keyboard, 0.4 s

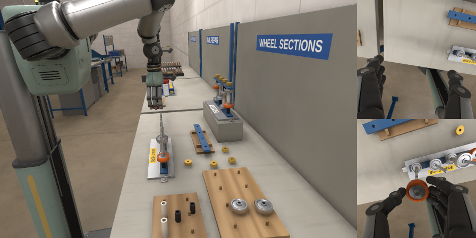R -109 282 971, 1 100 0, -10 0 -100, 45, tips 0 -30 145, 23 28 146, 0 32 147, -23 28 146. L -127 186 1244, 1 100 0, 18 0 -98, 126, tips 0 76 145, 23 -74 147, 0 -74 147, -23 -74 147. Base. Camera 488, -2 35 94, 100 5 0

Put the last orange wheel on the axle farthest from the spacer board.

R> d11 f22 x15
